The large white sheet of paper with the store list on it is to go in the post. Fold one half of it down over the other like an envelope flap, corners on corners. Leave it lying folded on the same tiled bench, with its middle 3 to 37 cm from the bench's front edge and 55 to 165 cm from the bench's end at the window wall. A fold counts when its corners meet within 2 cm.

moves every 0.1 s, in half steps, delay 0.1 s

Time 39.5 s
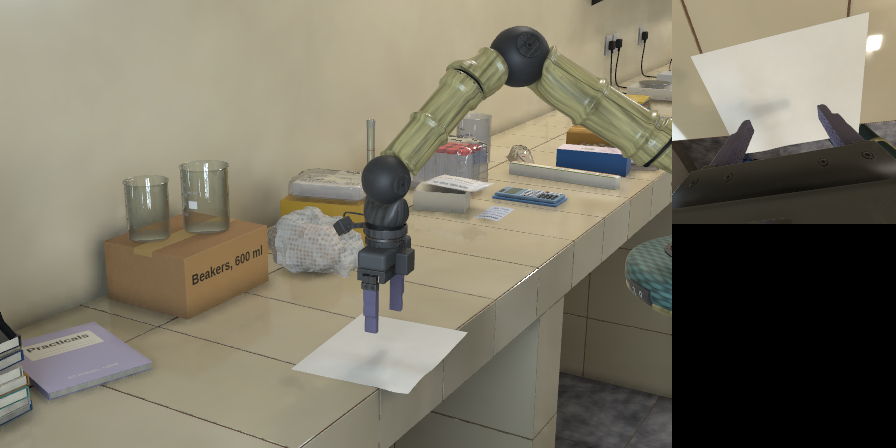C516 R518641605500600501545499590090e574540639

R504498496500500500500
hold
hold
hold
R504520502
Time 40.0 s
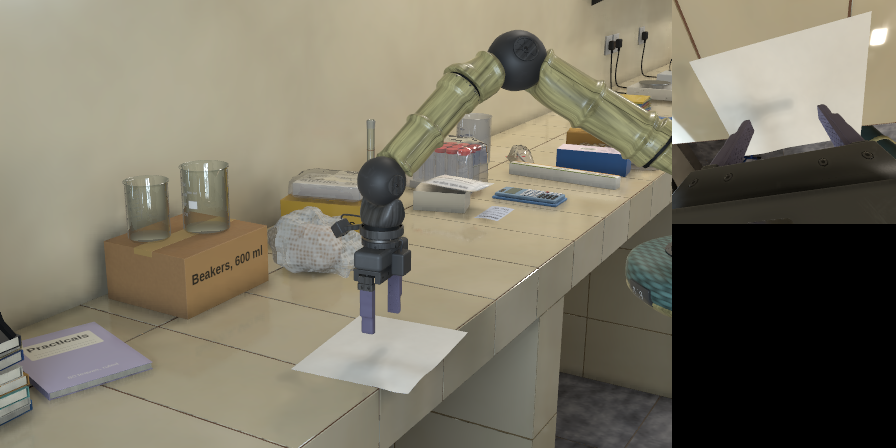C516 R518641605500600500545500589090e574541640

R505542506
R505550508
R503546506
R502534504
R500522500
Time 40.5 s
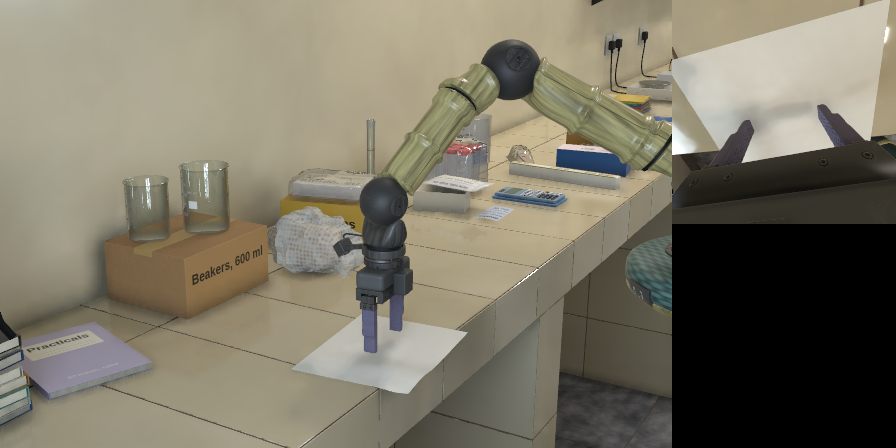C516 R519652606500600500545500589090e571546640

R500518500
R500516500
hold
hold
hold
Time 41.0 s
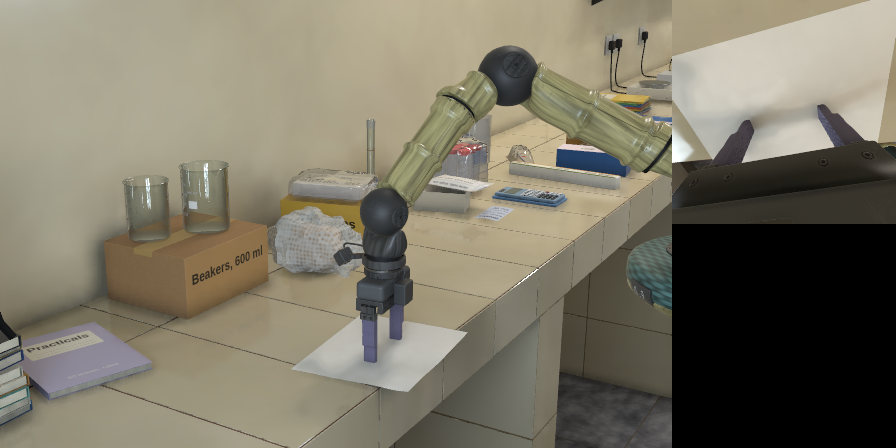C516 R519654606500600501545499589090e570547639

hold
hold
R502510500498500500490
R502506500498502500490
R500506500498502500490
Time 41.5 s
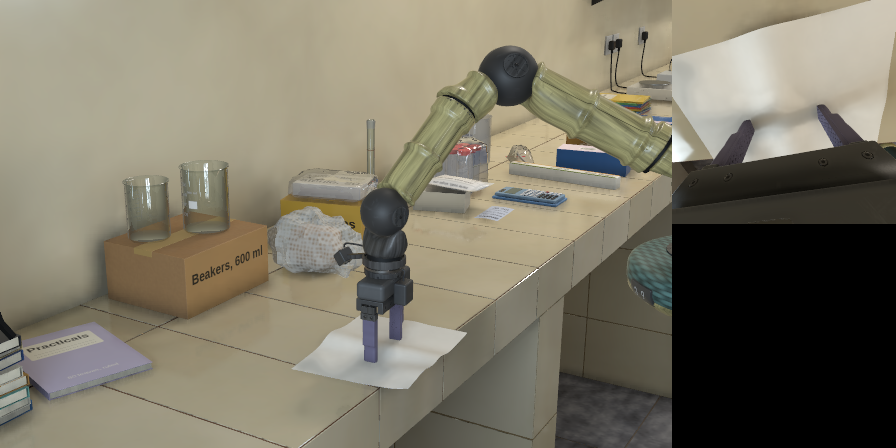C516 R519654606500600501545499589080e570547638

hold
hold
R500506500
hold
hold
R502506498
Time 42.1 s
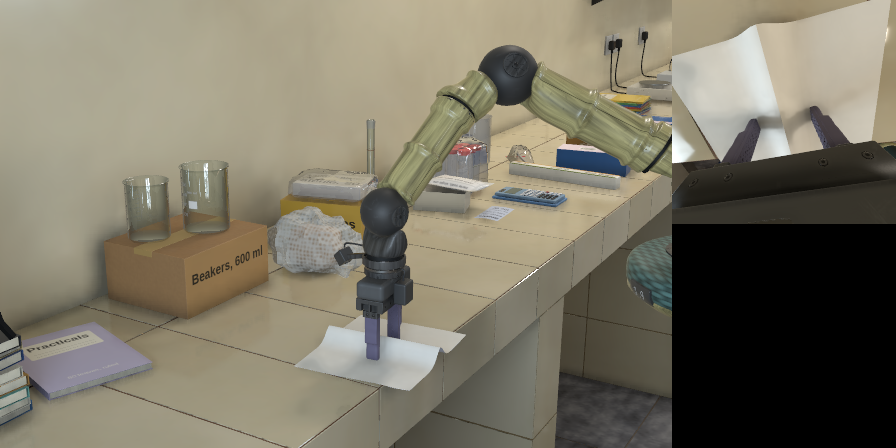C516 R519654606500600501546499589070e570547639

hold
hold
R500494500498500500490
R500486500
R500486500498500500500
hold
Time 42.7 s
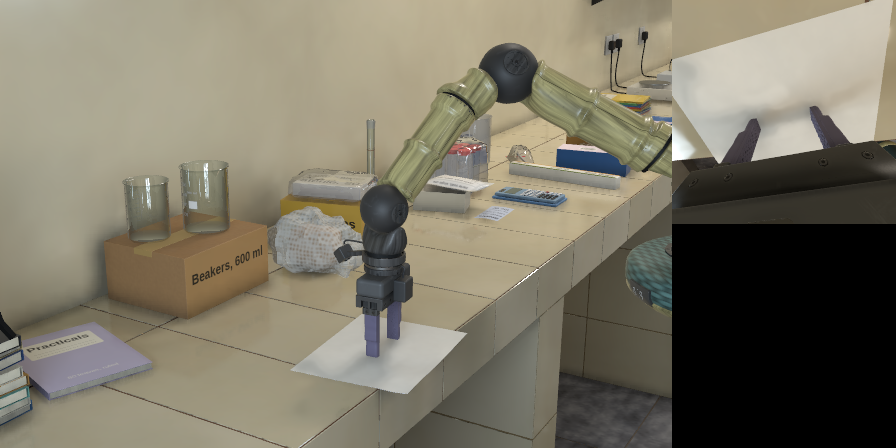C516 R518652606500600500546500589070e571545639

hold
R502498500
hold
hold
hold
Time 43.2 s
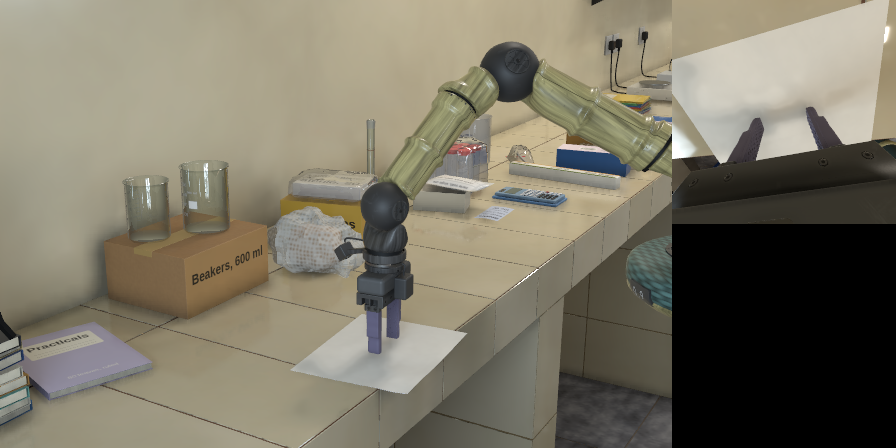C516 R519652606500600500546500589060e571545640

hold
hold
hold
hold
R498500500
R498500502
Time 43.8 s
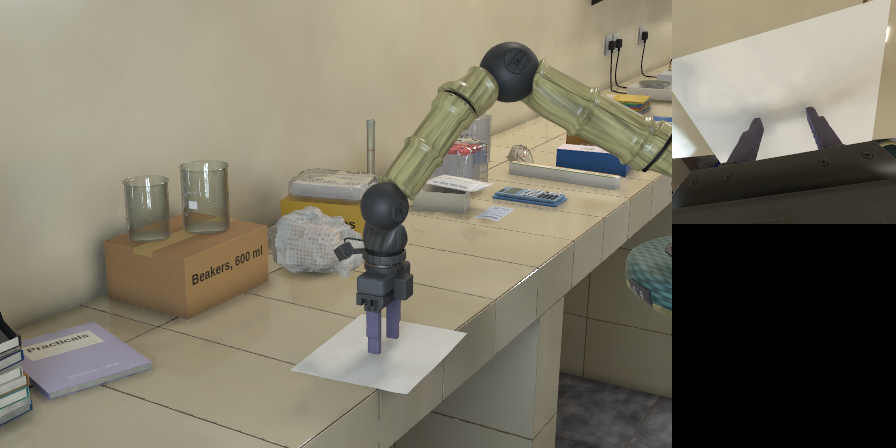C516 R518652606500600500546500589060e571546639

hold
hold
hold
R500492500500500500485
R498486502
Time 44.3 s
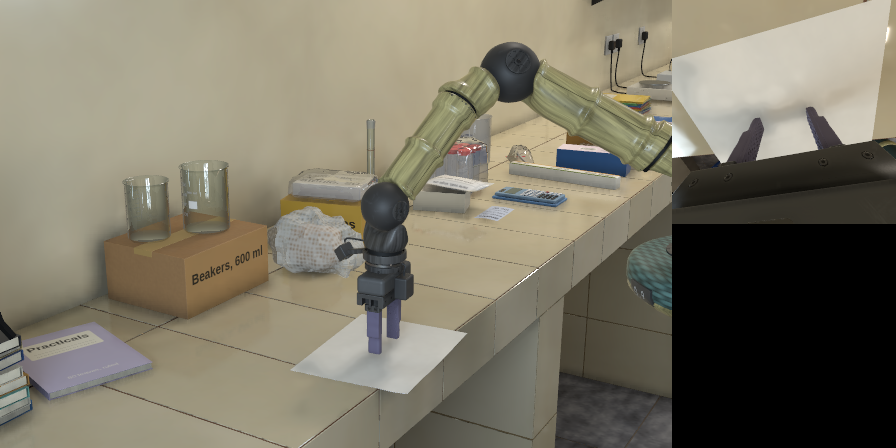C516 R519651606500600500545500589060e571546639

R500486502
hold
R500498500
hold
hold
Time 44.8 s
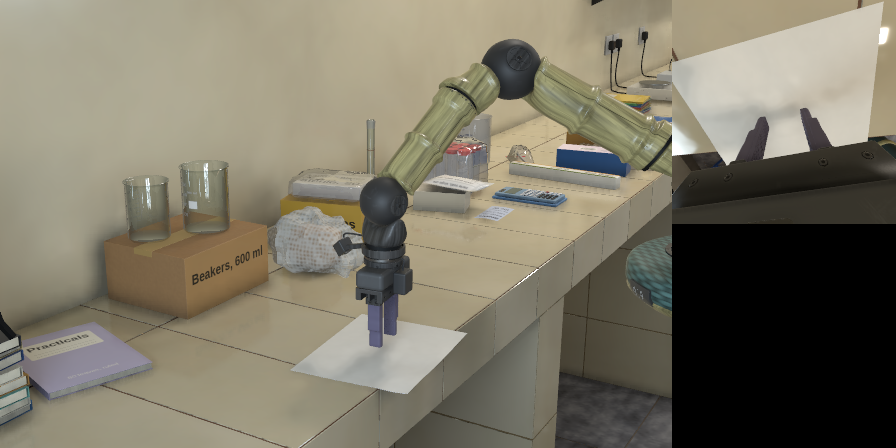C516 R518649606500600500545500589045e572544640

hold
R500500498
R502500498
R504498498
hold
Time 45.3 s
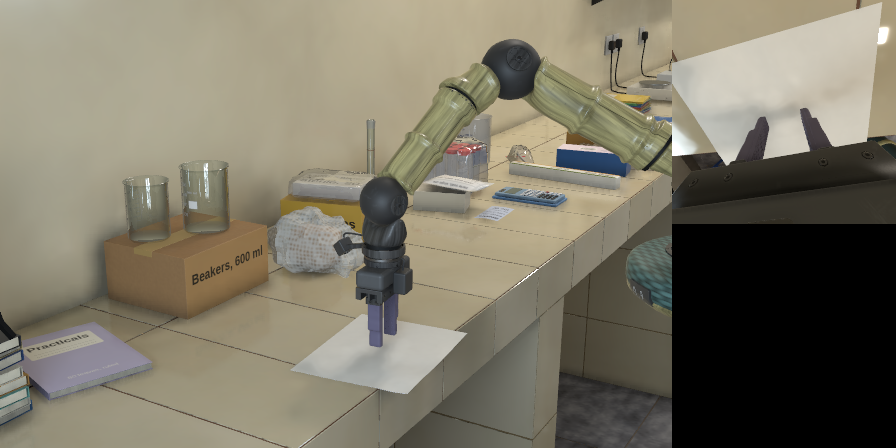C516 R519649607500600500546500589045e572544640

hold
R500500498
hold
R500500498500500500540
R500504496500500500540
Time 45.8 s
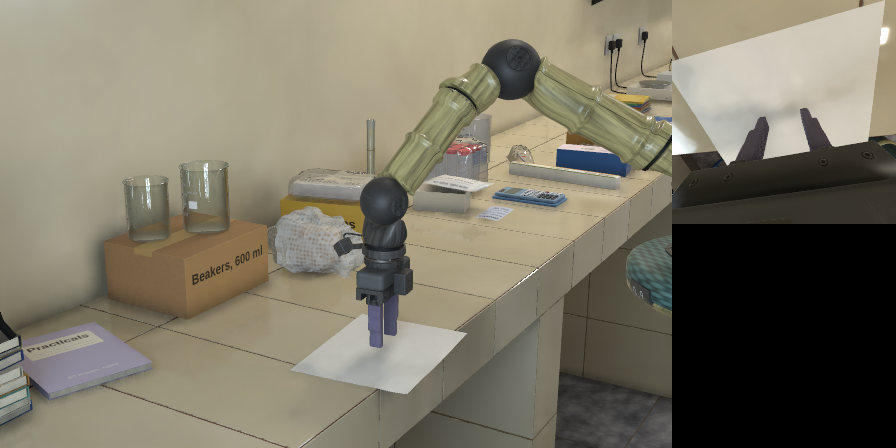C516 R519649606500600500545500589045e572544639

R499510494500500500539
R500514496
R500514500
R500516502
R502516502
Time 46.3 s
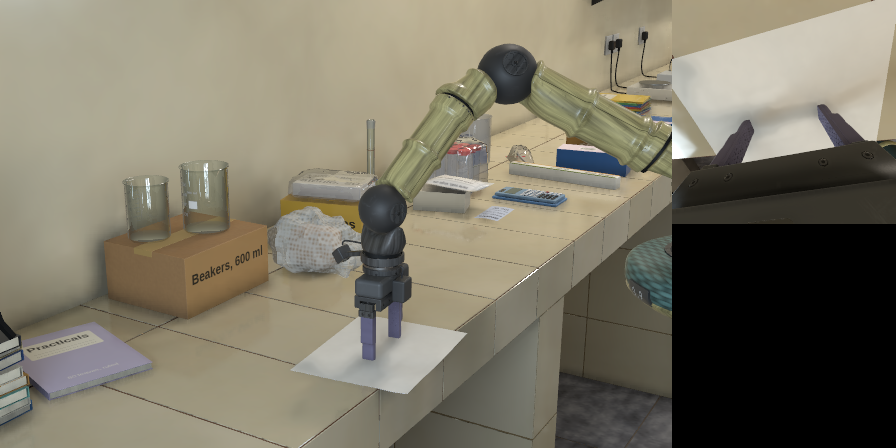C516 R518653605500600500545500589090e571546638

R504510500
R500508500
R498508502
hold
R500508502498500500494
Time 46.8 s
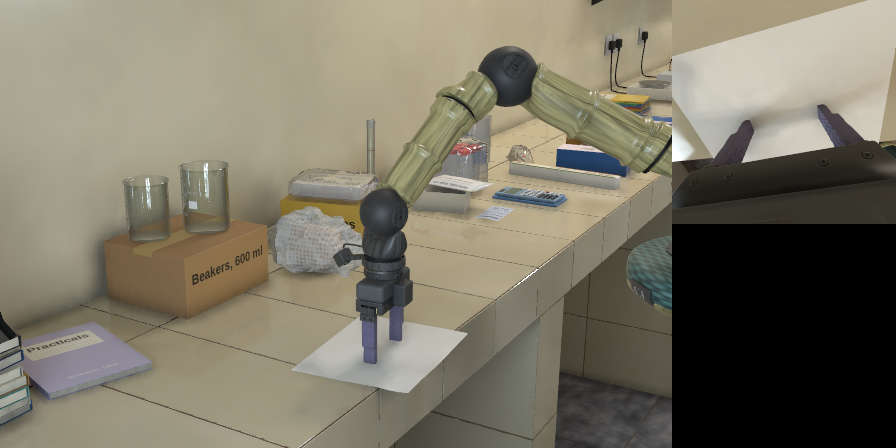C516 R518654605500600501545499589090e570547638

hold
R500508500498500500494
hold
R500508498498500500494
hold
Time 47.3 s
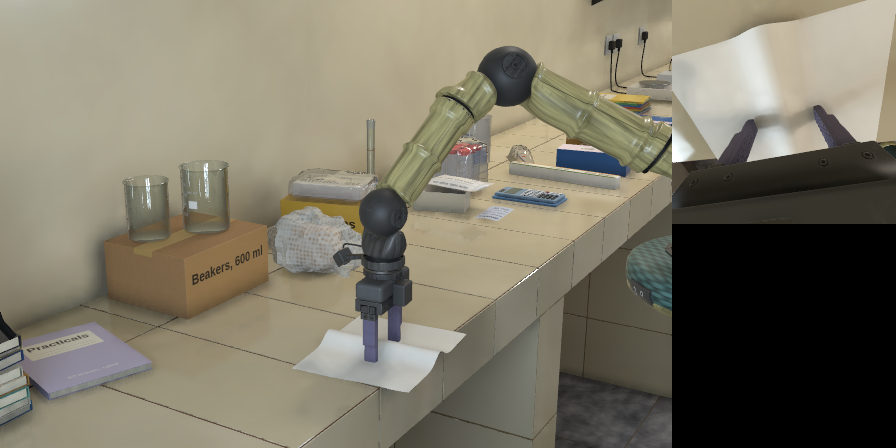C516 R518654605500600501546499589074e570547638

R502508500498500500494
R502508500
R500508496498500500494
hold
R500508496498498500494
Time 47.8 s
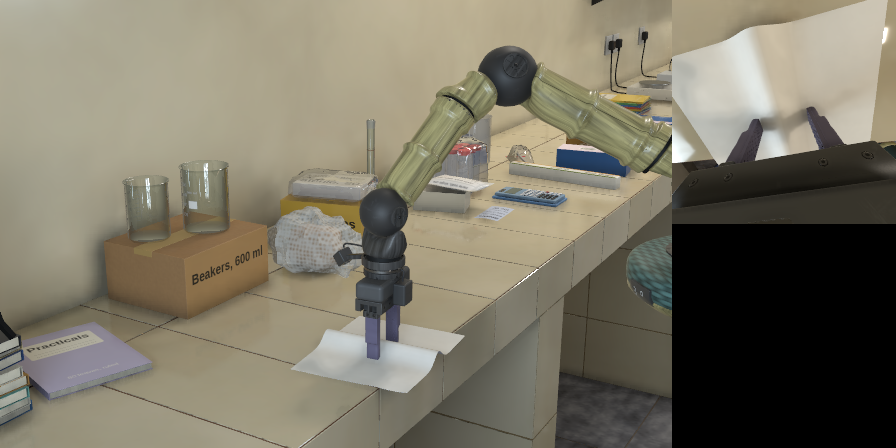C516 R518654606500600501546499589062e570547638

hold
R502508496498500500494
R502508498
R502508498498500500494
hold
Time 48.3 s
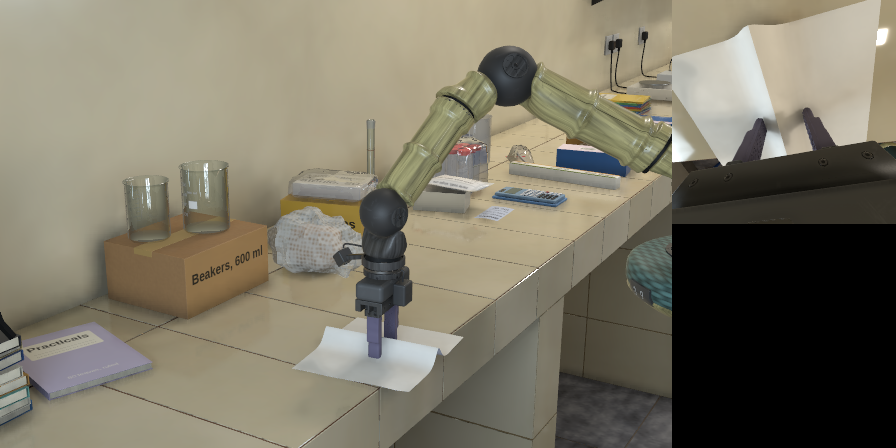C516 R518654605500600501545499589045e570547638

R500508500498500500494
hold
R500508500498500500494
R502508498
R502508498498500500494
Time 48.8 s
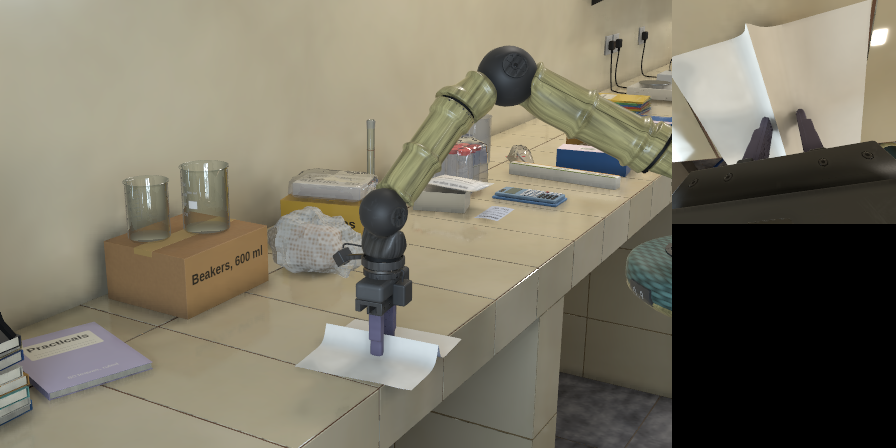C516 R518654605500600501545499589033e570547638

hold
R498508500498500500494
hold
R498508500498500500494
hold
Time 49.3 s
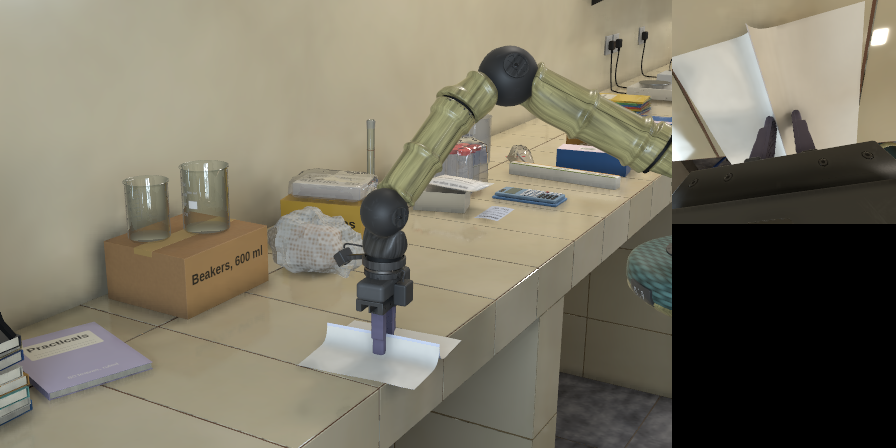C516 R518654605500600501545499589016e570547638

R500508500498500500494
hold
R500508498500500500496
hold
R502508498498500498497
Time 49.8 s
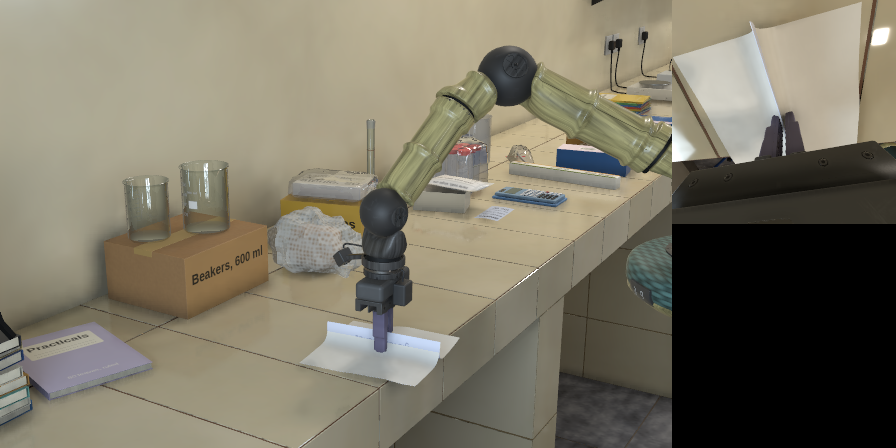C516 R518654605500600501545499589006e570547638

hold
R502508502500500500500
hold
R502508500500500498497
hold
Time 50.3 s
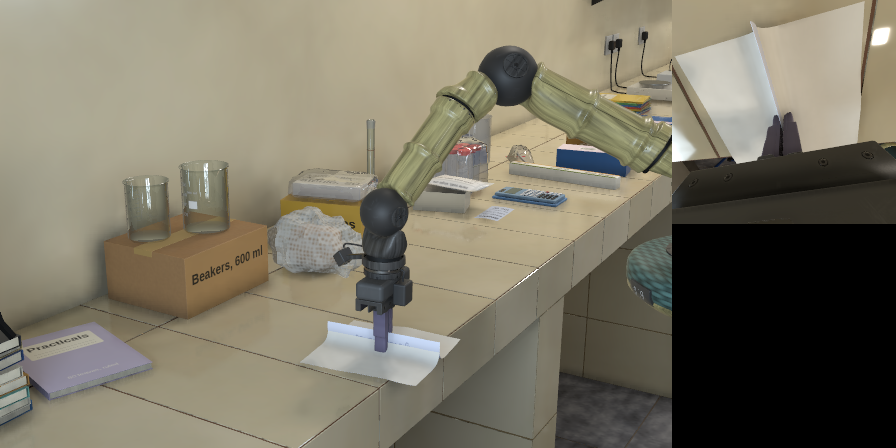C516 R518654605500600500546500589002e570547638

hold
R502508498500500500504
R502498498500500500490
R502480500
R500460500
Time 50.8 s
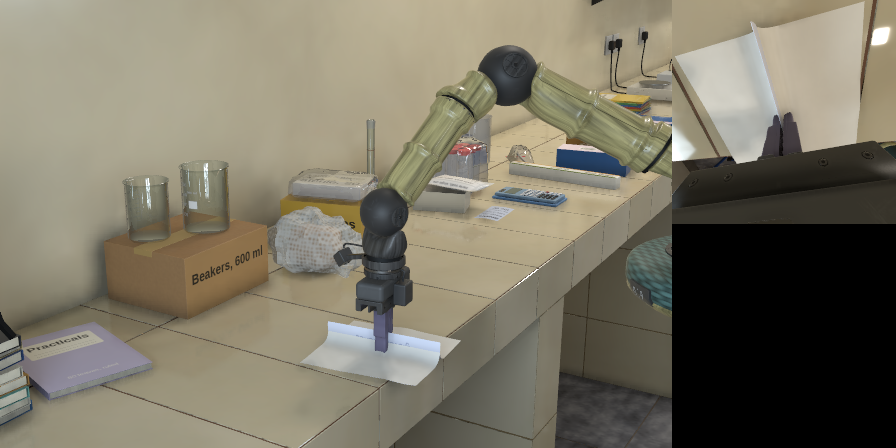C516 R518653605500600500546500589002e570547638

R502452502
R502452502
R500458502
R496464502
R498470502
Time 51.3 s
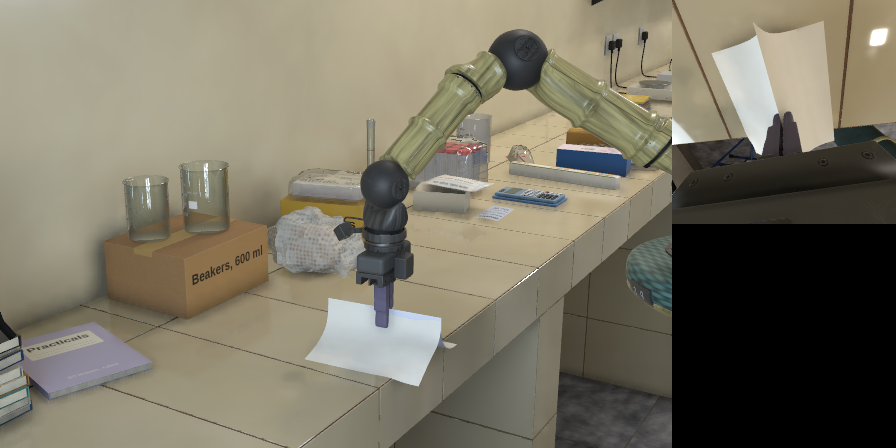C516 R518641605500600500546500589002e574540639

R500474502
R500474500
R500474500
R502476500
R502482500
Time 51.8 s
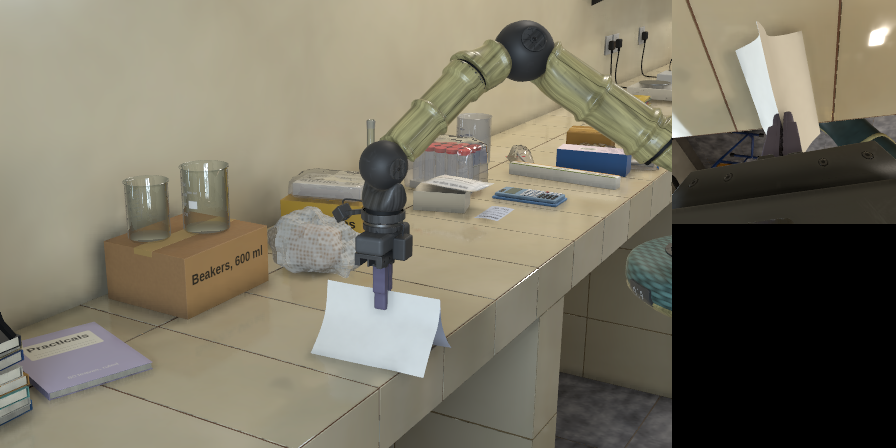C516 R518634605500600500546500589002e577537639

hold
hold
hold
hold
R504498502
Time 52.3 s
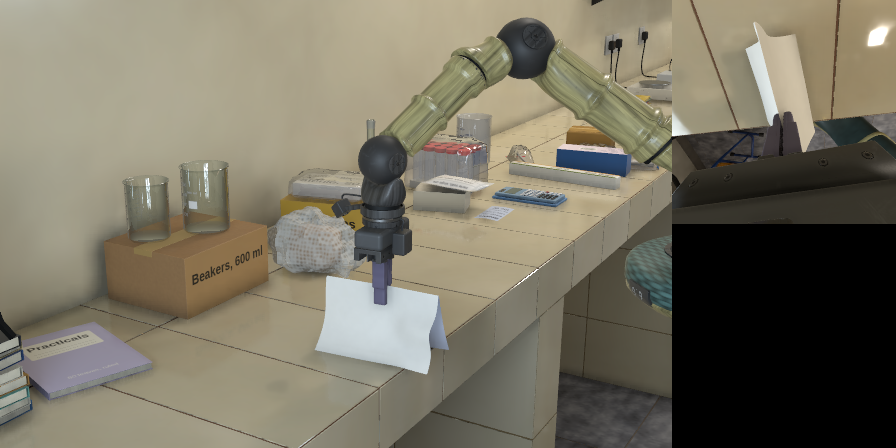C516 R518633605500600500546500589002e577536639

hold
R502500500
R500500500
R500498500
hold
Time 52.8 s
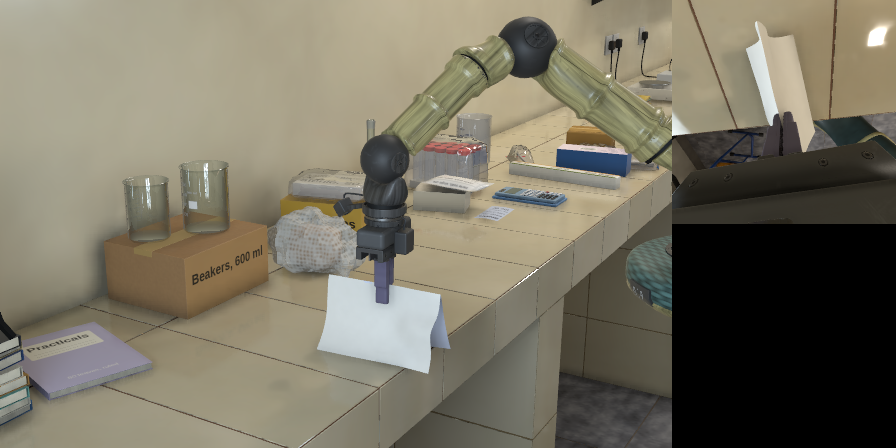C516 R519632606500600500546500589002e578535640

hold
hold
hold
R492484503485500508500
R484470504471502515500
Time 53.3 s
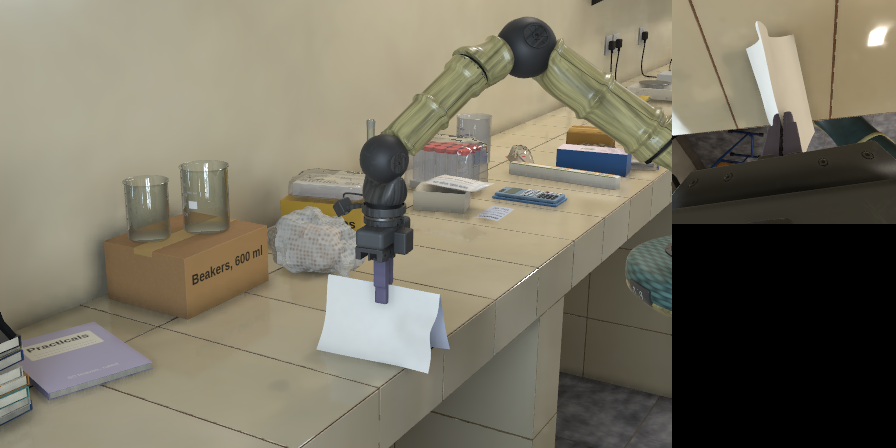C516 R518632605499600499545501589002e578535639

R483468510466504518500
R481482510464504518500
R479498508464504518500
R479506512466506518500
R481510514466506520500
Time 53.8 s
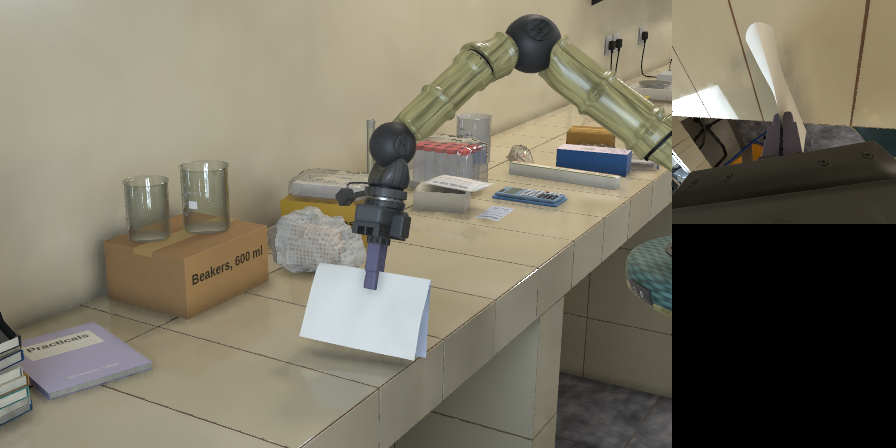C516 R513628607483593468545536582002e584536657

R484516516466506520500
R486524522468506519500
R491530527470506519500
R495534527474506517500
R497538526479506512500
